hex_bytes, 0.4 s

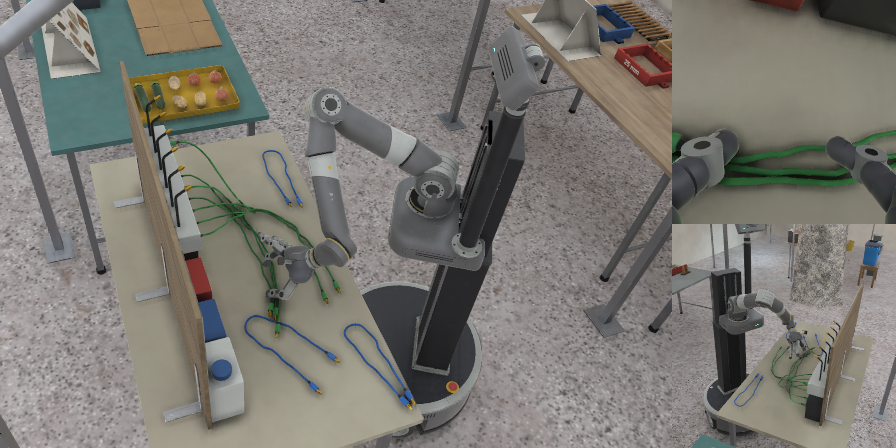R -55 1614 1261, -69 71 14, -18 -36 92, 72, tips 0 -50 175, 30 125 157, 0 46 176, -30 124 157. Base. Camera 2454, 7 73 68, 100 -9 0

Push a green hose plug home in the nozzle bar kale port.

9318DE64580080080086780082A7FC800800800800800800800800800800800800
